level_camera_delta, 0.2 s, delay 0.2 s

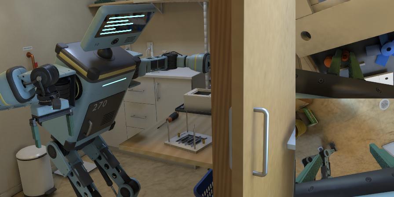R -333 370 973, 0 100 0, -70 0 -71, 110. L 400 517 1819, -1 100 0, -45 -1 89, 17. Base. Camera 542, -2 26 97, 100 7 0

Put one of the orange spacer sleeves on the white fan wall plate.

R500500500 L490428485500500500483 B500500500
